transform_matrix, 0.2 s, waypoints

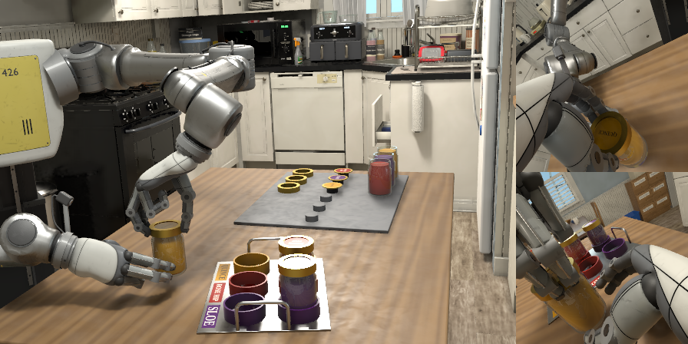R 618 145 44, -12 88 -47, 99 13 0, 58, tips 12 13 134, 26 87 135, 8 87 135, -11 47 60. L 617 174 115, 0 0 -100, 54 84 0, 51, tips 13 -17 134, 26 -85 135, 7 -83 135, -11 -47 60. Base. Camera 1614 -246 484, -82 51 -25, 54 84 -6
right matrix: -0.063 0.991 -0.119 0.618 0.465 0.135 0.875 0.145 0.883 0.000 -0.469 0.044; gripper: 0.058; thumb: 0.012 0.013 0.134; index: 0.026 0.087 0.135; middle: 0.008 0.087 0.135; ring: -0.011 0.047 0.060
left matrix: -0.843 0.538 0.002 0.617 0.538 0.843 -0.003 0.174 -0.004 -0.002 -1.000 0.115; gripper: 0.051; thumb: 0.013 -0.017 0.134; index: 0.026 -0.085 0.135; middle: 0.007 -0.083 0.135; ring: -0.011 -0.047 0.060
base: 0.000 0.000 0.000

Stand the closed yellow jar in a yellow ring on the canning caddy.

right matrix: -0.067 0.991 -0.115 0.624 0.463 0.133 0.876 0.099 0.884 0.005 -0.468 0.044; gripper: 0.078; thumb: 0.011 0.004 0.134; index: 0.026 0.099 0.135; middle: 0.007 0.098 0.135; ring: -0.011 0.044 0.070
left matrix: -0.950 0.312 0.002 0.658 0.312 0.950 -0.005 0.249 -0.004 -0.004 -1.000 0.141; gripper: 0.036; thumb: 0.014 -0.056 0.123; index: 0.024 -0.065 0.131; middle: 0.007 -0.068 0.131; ring: -0.011 -0.046 0.060
